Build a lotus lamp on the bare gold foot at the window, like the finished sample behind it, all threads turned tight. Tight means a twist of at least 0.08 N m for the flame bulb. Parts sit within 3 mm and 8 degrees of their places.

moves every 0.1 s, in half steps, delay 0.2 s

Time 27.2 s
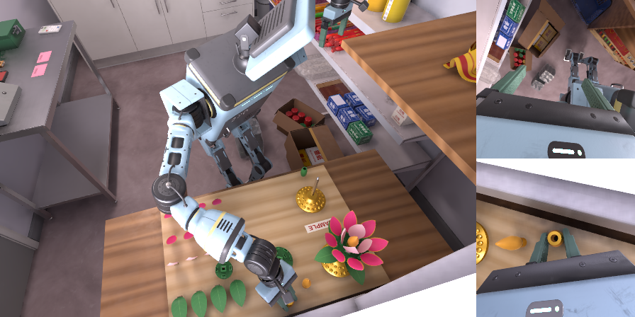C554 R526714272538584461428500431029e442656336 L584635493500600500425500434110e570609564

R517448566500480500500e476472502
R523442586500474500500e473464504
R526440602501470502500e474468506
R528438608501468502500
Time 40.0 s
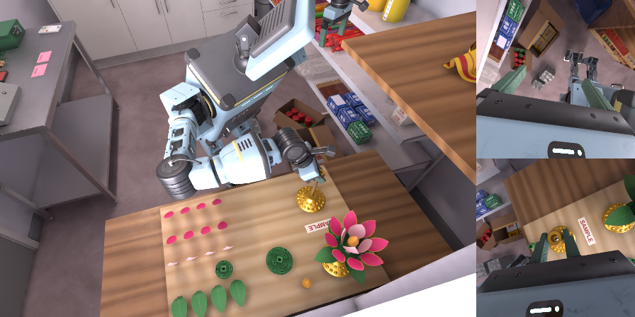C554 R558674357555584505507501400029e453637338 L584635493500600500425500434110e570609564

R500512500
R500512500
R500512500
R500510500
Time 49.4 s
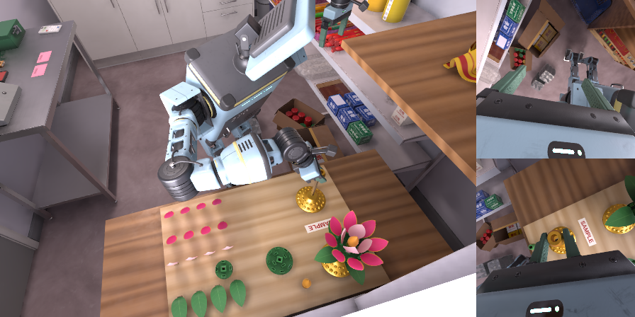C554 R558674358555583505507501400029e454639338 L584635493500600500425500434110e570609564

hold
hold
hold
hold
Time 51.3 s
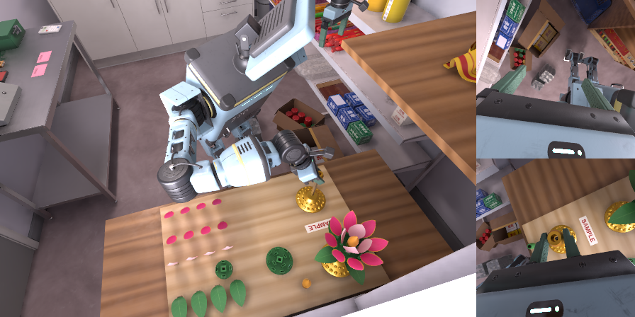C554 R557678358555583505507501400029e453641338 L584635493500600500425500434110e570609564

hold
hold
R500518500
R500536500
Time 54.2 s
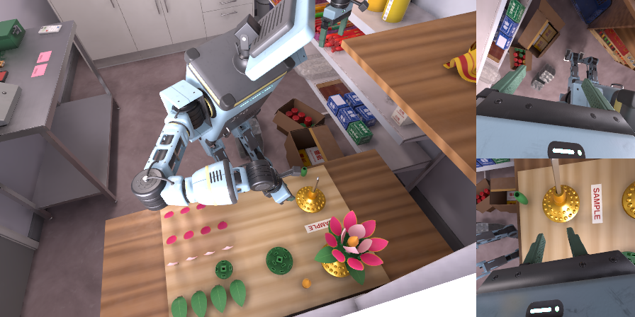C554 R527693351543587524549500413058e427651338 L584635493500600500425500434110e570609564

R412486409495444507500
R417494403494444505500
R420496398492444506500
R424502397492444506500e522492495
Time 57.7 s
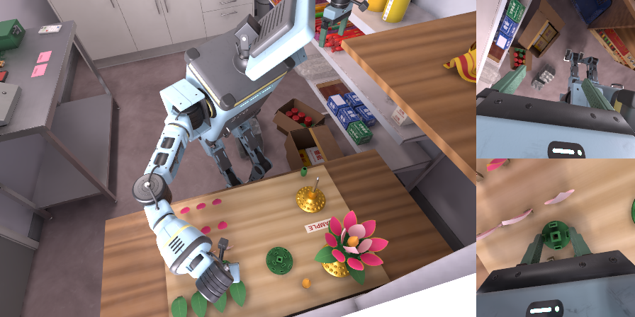C554 R476712297497594534600500508051e428657337 L584635493500600500425500434110e570609564

R550436498500492500500
R578432501500488500500
R600432509500486500500
R610434525498484501500
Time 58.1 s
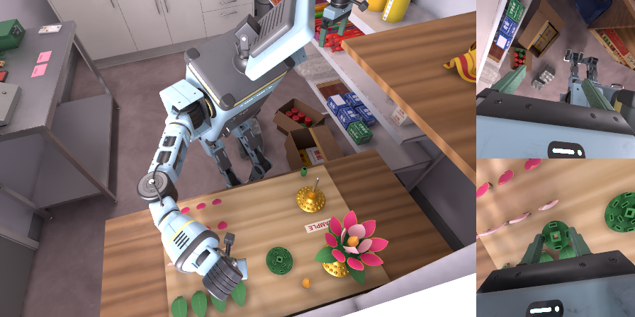C554 R486699297496594534599500513051e438652336 L584635493500600500425500434110e570609564

R608440539498484501500e590456510
R604446552500484500500e575450517
R600450566500486500500e568458520
R594454576500484500500e560464521
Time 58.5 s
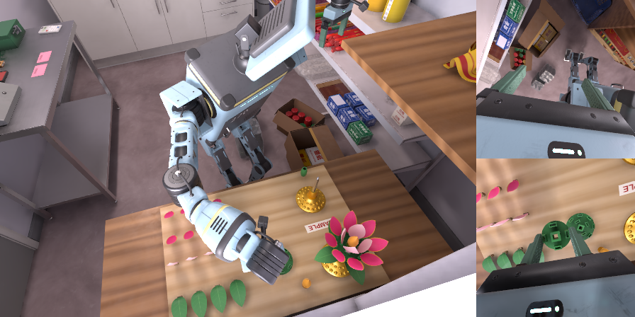C554 R510685304491594533597500525051e458643338 L584635493500600500425500434110e570609564

R591458581500484500500e558462525
R589460585502484499500e561466528
R589462588502484499500
R589468585500484500500
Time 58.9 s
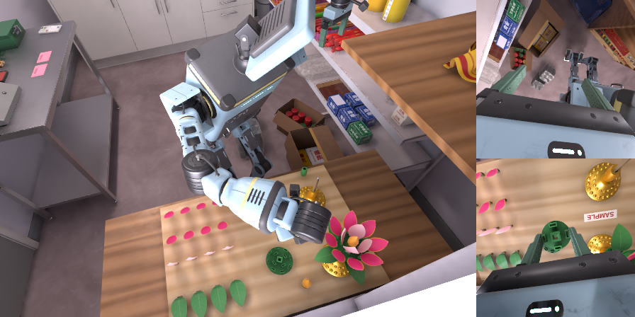C554 R531676322487594532593500537051e472635343 L584635493500600500425500434110e570609564

R592470582500484500500
R591474575500484500500
R587482566500486500500e603492576
R569494550502490499500e589496575
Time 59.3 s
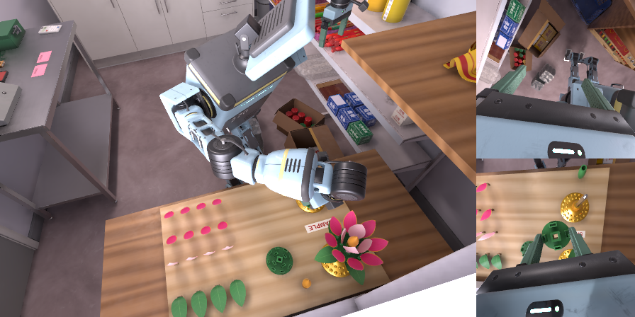C554 R551669340484594530588500548051e491632354 L584635493500600500425500434110e570609564

R545502530502492499500e566500563
R523504512e540502540
R508500504e515498516
R502504499e504502505
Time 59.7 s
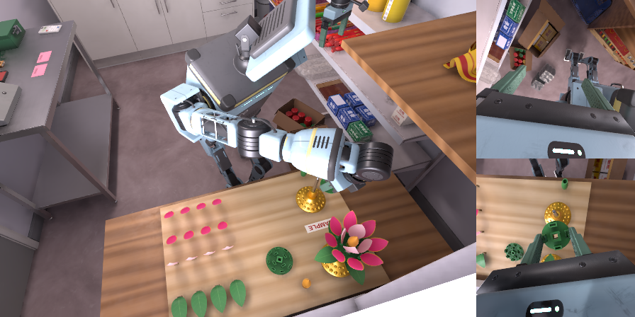C554 R562668348482594529585500553051e506632368 L584635493501600500425500434110e569609564

hold
R500500500
hold
hold
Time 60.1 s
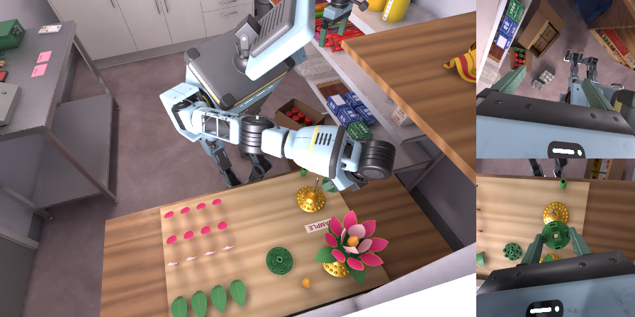C554 R562668348482594529585499553051e506632369 L584635493500600500425500434110e570608564

hold
R493502511498500501500
R485502523
R475502533
R470506542
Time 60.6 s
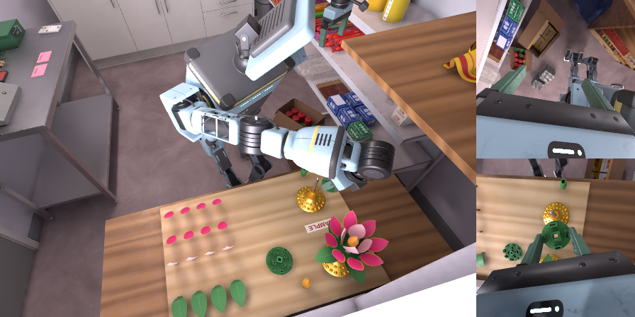C554 R561669349481594529585501553051e501629364 L584635493500600500425500434110e570609564

R473512540
R483520527
R493520513
R497512505
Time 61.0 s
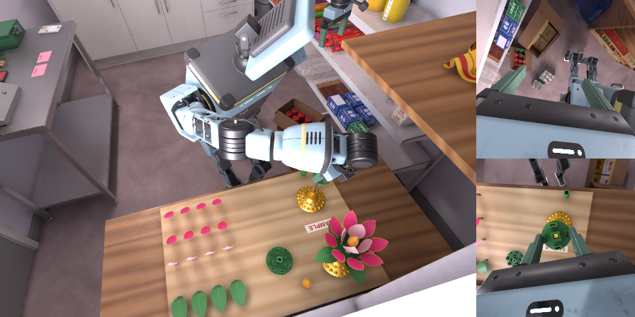C554 R556671357482594528585500553051e490624357 L584635493500600500425500434110e570609564

hold
hold
hold
hold
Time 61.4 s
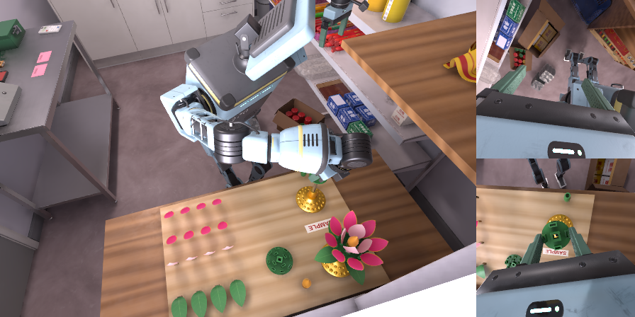C554 R555673358482594529585500553051e489625357 L584635493500600500425500434110e570609564

hold
R500506500
R502510499
R502510499
R502510499
R500512500
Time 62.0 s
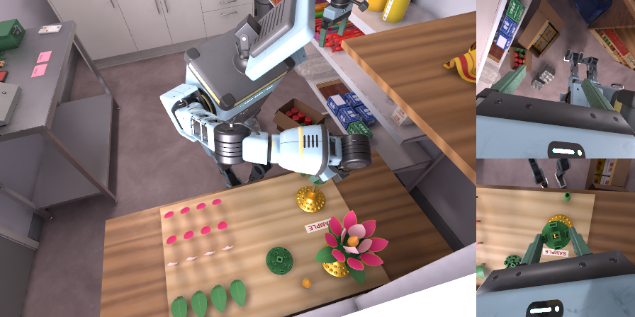C554 R555675358482594529585500553051e490625356 L584635493500600500425500434110e570609564

R500512500
R500512500
R500510500
R500508500
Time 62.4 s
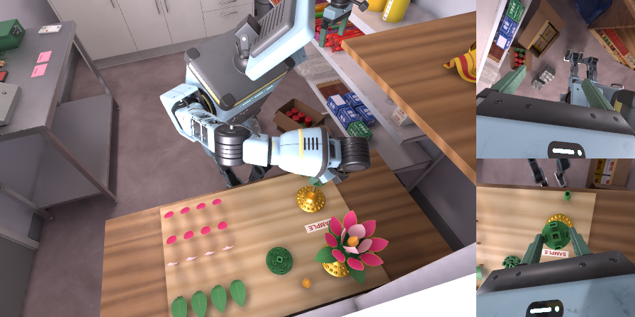C554 R555677358482594529585500553051e490627356 L584635493500600500425500434110e570609564

hold
R500502500
hold
hold
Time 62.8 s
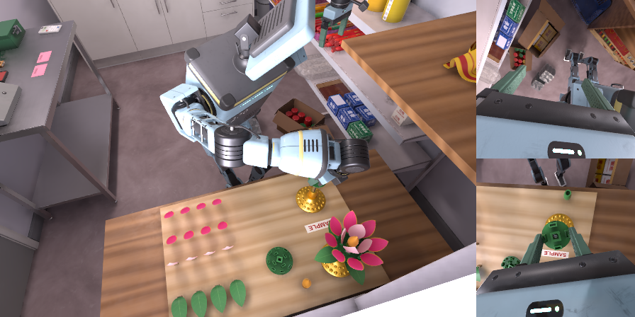C554 R555678358482594529585500553051e490627355 L584635493500600500425500434110e570609564

R500516500
R500534500e499510496
R500548500e501514494
R500554500
R500552500
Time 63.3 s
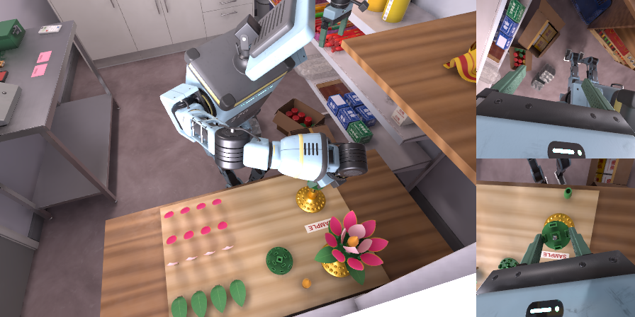C554 R555685358482594529585500553051e490629355 L584635493500600500425500434110e570609564

R500548500
R500534500
R500522500
hold
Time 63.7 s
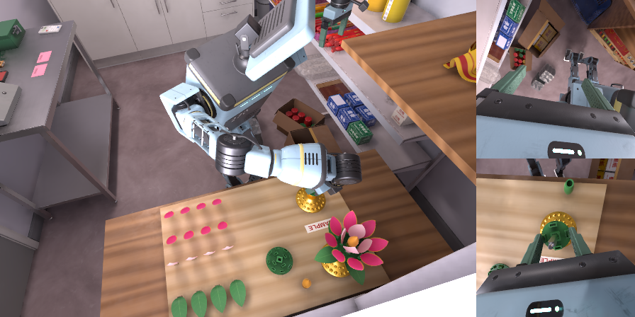C554 R555695358481594529585500553051e490634353 L584635493500600500425500434110e570609564

R500504500
R500502500
hold
R500502500500500500514
hold
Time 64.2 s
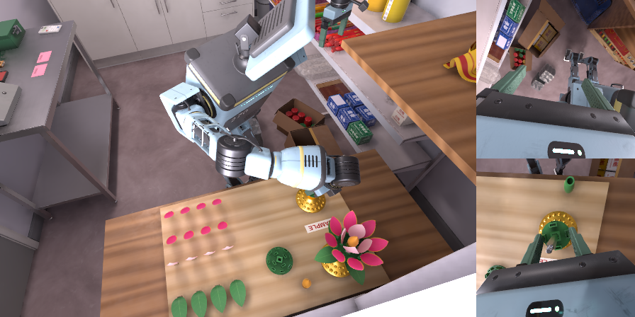C554 R555696358482594529585500553051e490635353 L584635493500600500425500434110e570609564

hold
hold
R500496500
R502484496
R505468491
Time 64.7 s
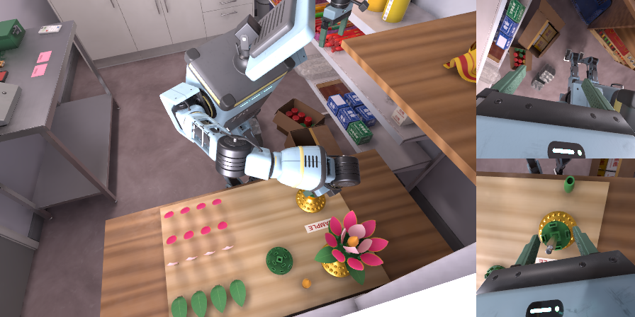C554 R555696358482594529585500553065e490635353 L584635493500600500425500434110e570609564

R504456486
R501444482497500500500
R487430464495502497500e485462504
R469424443495504497500e470458498
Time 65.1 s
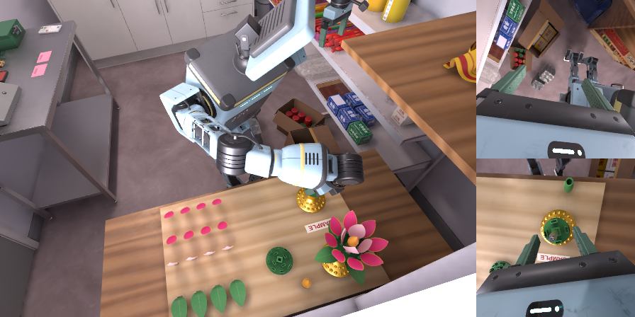C554 R556689356482594529585500553065e490631354 L584635493500600500425500434110e570609564

R447436422493506495500
R433462410491508495486
R422486403489508496500
R418504407489506496500
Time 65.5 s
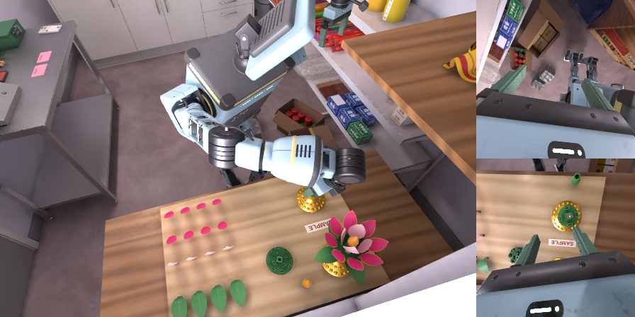C554 R548674342486596524587500550065e480624351 L584635493500600500425500434110e570609564

R416518408489508493500e418498471
R416526411489508493500
R414532413489506496500
R417538413489506496500
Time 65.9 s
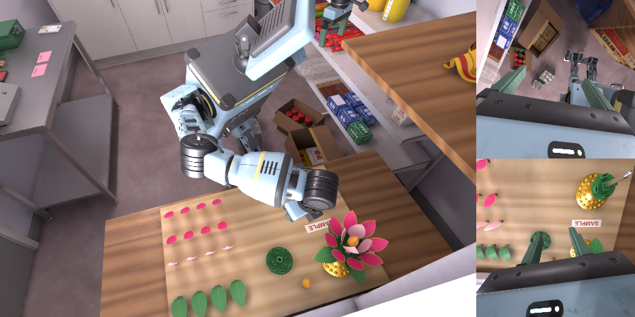C554 R529676321492598517590500544051e462625344 L584635493500600500425500434110e570609564

R418546414491508495500
R418548417491508495500e440524486
R419550422489508496500e444522491
R420554423489506496500e451528490
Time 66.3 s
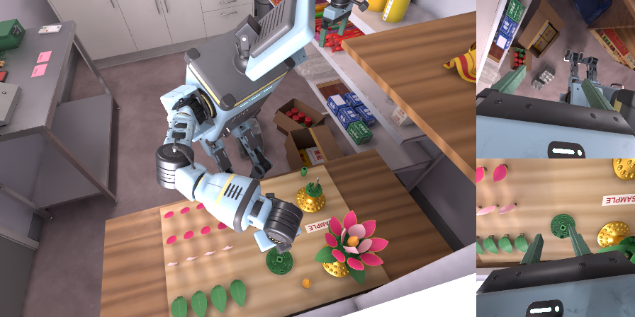C554 R510685303496599510592500540051e448630340 L584635493500600500425500434110e570609564

R425558427490506498500e455540492
R432556434490506498500e466542489
R452544454493504498500e473532496
R470534473496502498500e485522497
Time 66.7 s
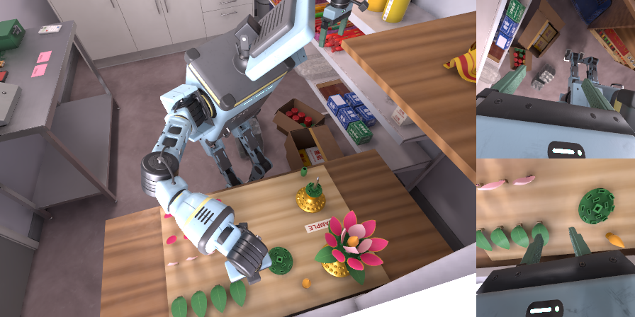C554 R493697286499600503594500535051e438638338 L584635493500600500425500434110e570609564

R487518487
hold
hold
hold
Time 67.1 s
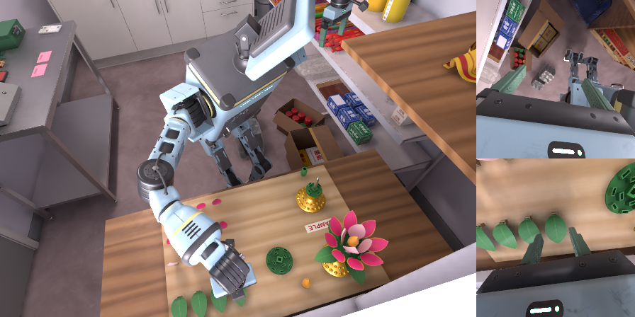C554 R487703281500600500594500534051e436641338 L584635493500600500425500434110e570609564

hold
R500516500500502500500
R501530502
R500534500
R500528500
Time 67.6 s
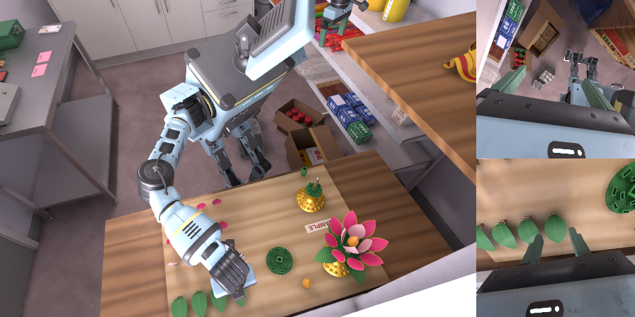C554 R487706281500600500594500533051e436642337 L584635493500600500425500434110e570609564

R500518500
hold
hold
R500500500500500500484
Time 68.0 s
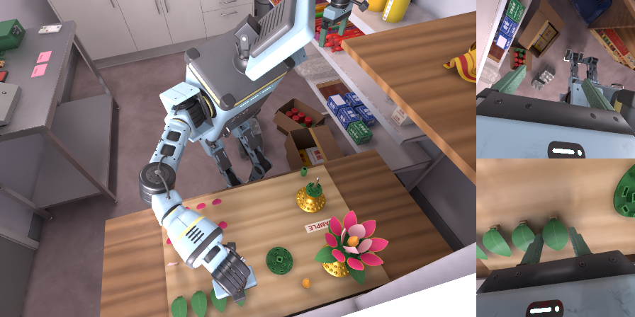C554 R487711281500600500594500533051e436644337 L584635493500600500425500434110e570609564

hold
hold
hold
hold
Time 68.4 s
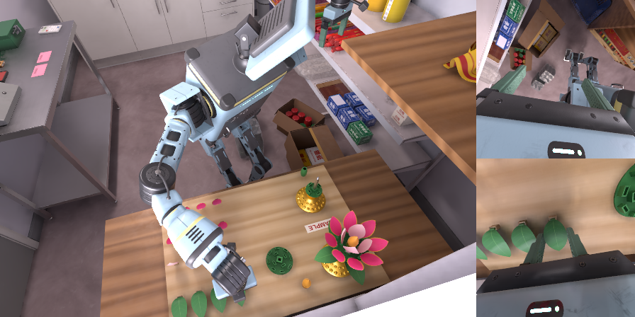C554 R487710281500600500594500533039e436644337 L584635493500600500425500434110e570609564

hold
R499484498
R500468497
R503460500498504501500
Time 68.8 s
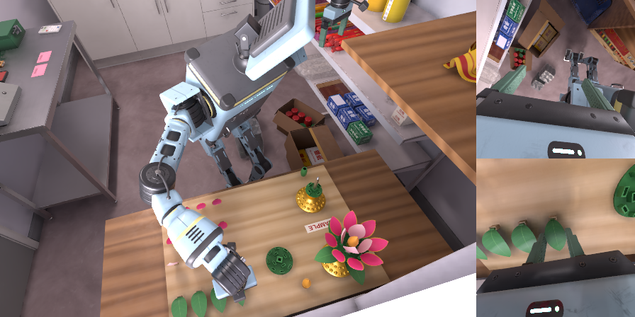C554 R487709281500600500594500533037e436644337 L584635493500600500425500434110e570609564

R508458507498512501500
R523456522500536500500
R540452537499560498500e505468506
R550452549498576501500e510462510
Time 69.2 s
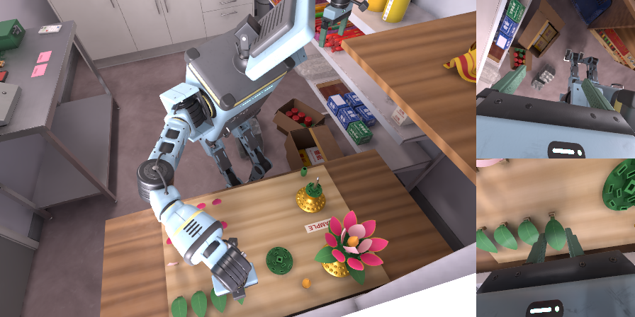C554 R490700283500600500598500520037e436640338 L584635493500600500425500434110e570609564

R554452557498584501500e516458510
R556454560500590500500
R558454559500590500500
R556458560500590500500
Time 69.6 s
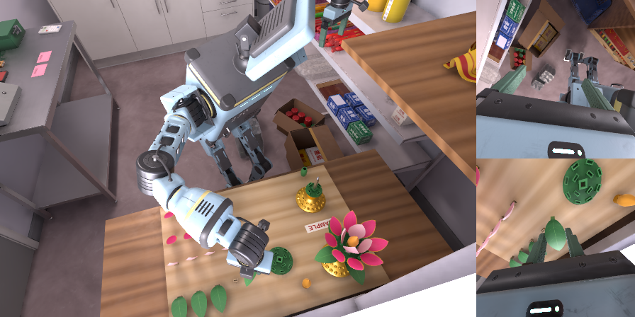C554 R502689295499600499591500460037e439631340 L584635493500600500425500434110e570609564

R557460562498592501500
R559460563498594501500e542458517
R560460565500596500500e545456520
R561460566501598502500e547460524
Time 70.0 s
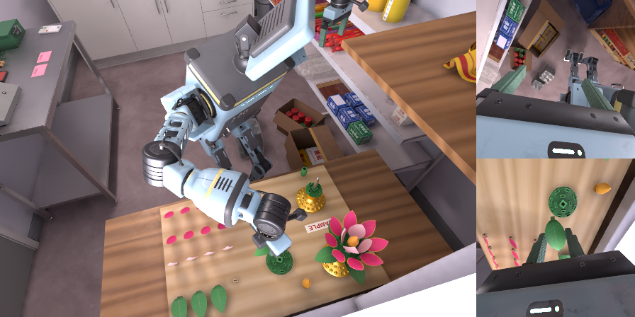C554 R514680308497600499544500410037e447623343 L584635493500600500425500434110e570609564

R564462567501600502500e553462527
R565464568500602503500e554462531
R565466571501602502500e555462533
R565468571501604502500
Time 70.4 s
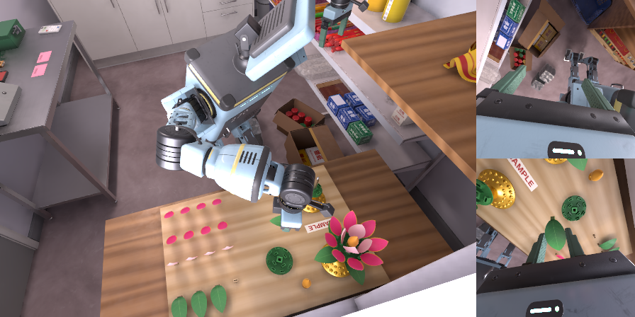C554 R529672323496600502470500404037e459614349 L584635493500600500425500434110e570609564

R566472570500604500500
R566476570500604500500
R564480569501602502500e553472547
R565486571503602500500e554472551
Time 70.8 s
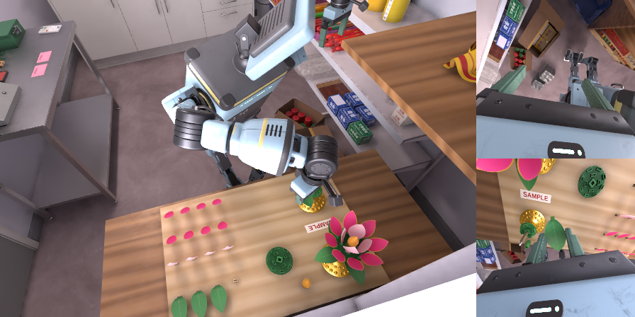C554 R543665339498600505411501454037e470607357 L584635493500600500425500434110e570608564

R568494571502602499500
R565504571502602499500
R562526571502602499500
R557550564502596499500
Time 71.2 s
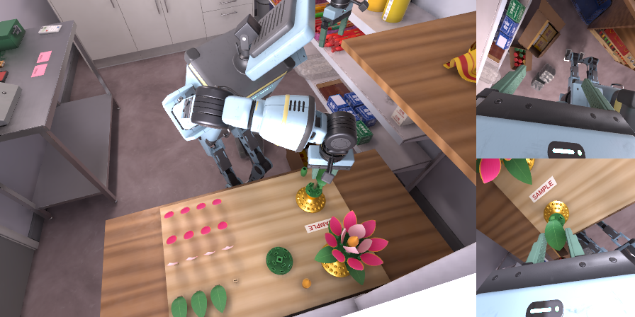C554 R558664354503600506404501529037e482602369 L584635493500600500425500434110e570609564

R536578545502572499500e534514514
R514592524500548500500e516530482
R501578507500530500500e505534468
R496550498502518499500e497526471
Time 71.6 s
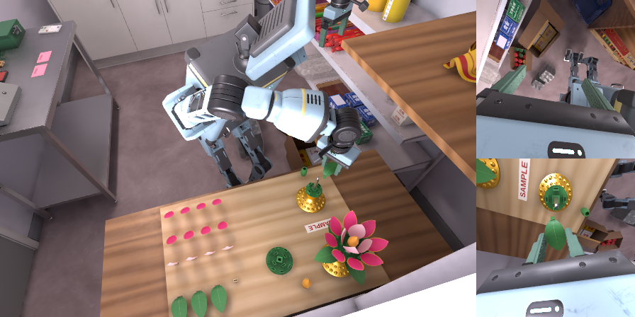C554 R567679365506600504435501576037e490604372 L584635493500600500425500434110e570609564

R496522498e494516479
R498508501e496508488
Re498504494
R500500500500500500500
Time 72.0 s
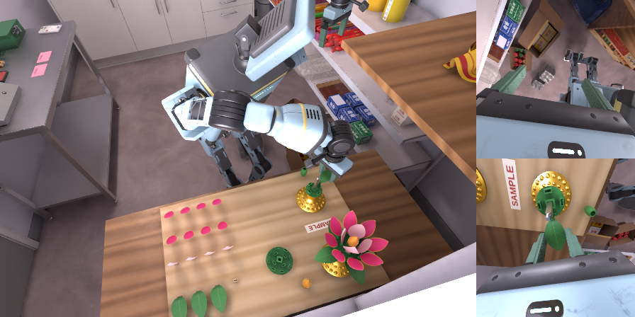C554 R566686365507600504441501581037e489608368 L584635493500600500425500434110e570609564

hold
hold
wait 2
R500504497500504503500
R499508496499506506500e506512495
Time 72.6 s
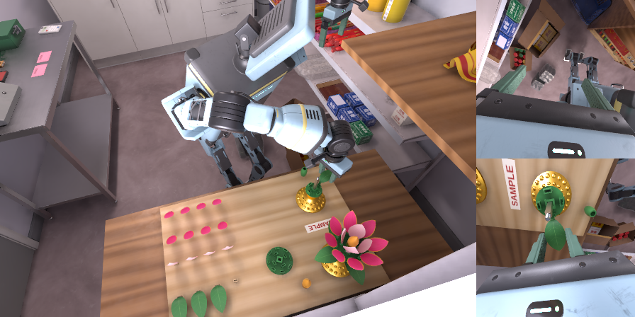C554 R566686365507600504441501581037e489609367 L584635493500600500425500434110e570609564

R502510499e505516491
R503510500e502514490
R503510500e501512492
R501510502e500512490
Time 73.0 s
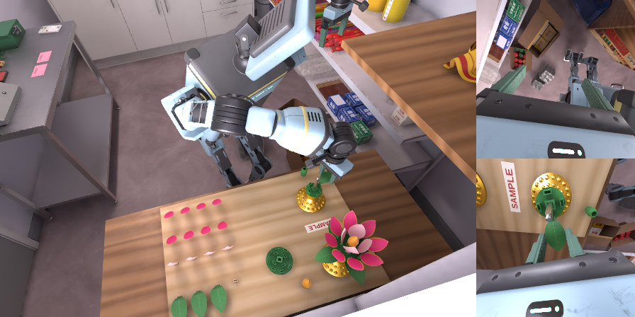C554 R566688364504600504443499582037e490611366 L584635493500600500425500434110e570609564

R500510500e498512488
R500508500e497510490
R500508500e501508494
R498508501e499506496
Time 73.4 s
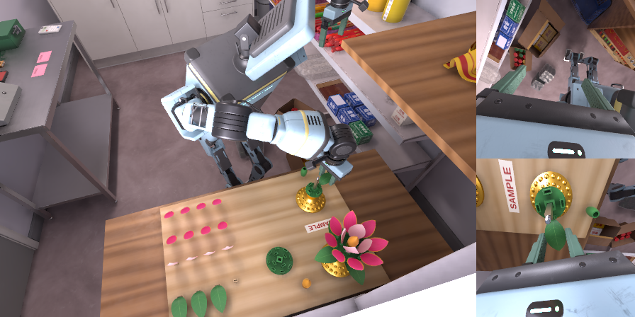C554 R567690364504600504443499582037e490614364 L584635493500600500425500434110e570608564

hold
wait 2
R502500499500500500517
hold
hold
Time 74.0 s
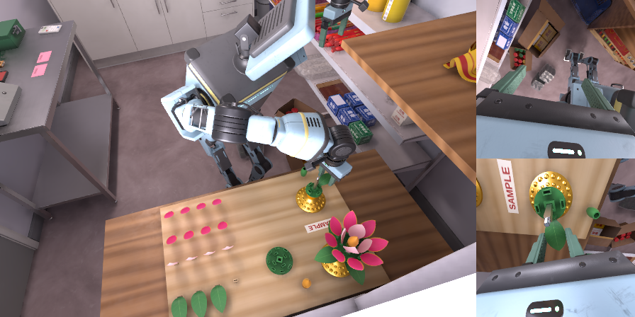C554 R566691365504600504443499582037e490615363 L584635493500600500425500434110e570609564

hold
hold
hold
hold
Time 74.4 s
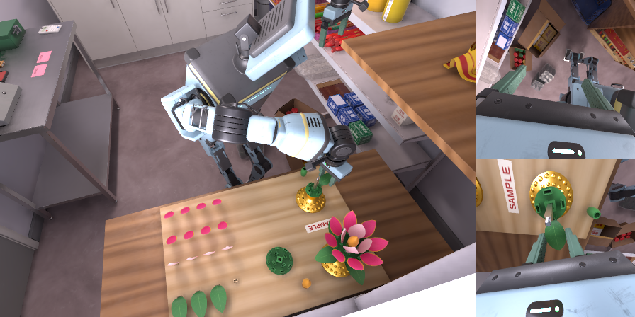C554 R566691364504600504443499582044e490615363 L584635493500600500425500434110e570609564

hold
R497498500
R495486497500496500500
R490474490500488500500
